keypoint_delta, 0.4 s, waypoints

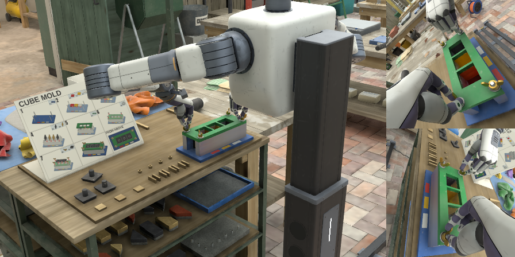R 154 742 1751, 3 100 0, -97 3 -24, 0, tips 3 39 122, 17 56 125, 6 43 73, -10 41 64, -21 39 58. L -61 741 1677, -1 100 0, -68 0 -74, 0, tips 28 -43 122, 15 -61 126, 7 -44 73, -10 -40 65, -22 -39 58. Base. Camera 861, -2 41 91, 100 4 0

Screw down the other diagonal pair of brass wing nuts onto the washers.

R501501502505500493495500506t511496503i498504501m500500500r500500499l500500500 L499500499497501498504501504t487509502i500502499m500500500r500500500l500500500 B500500500
